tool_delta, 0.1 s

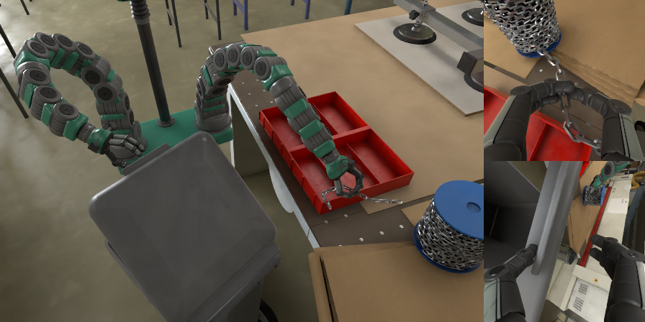R -363 801 786, 83 50 -24, 50 -86 -7, 80, tips 0 -49 145, 12 48 147, -12 48 147. L 366 962 763, 58 66 -47, -73 17 -66, 0, tips 0 12 131, 12 4 127, -12 -14 133. Camera 1144, -2 72 69, 100 3 0

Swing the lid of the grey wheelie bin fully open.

R480551504497493499485t500506500i500500500m500500500 L500500500t500484490i500505496m500525482
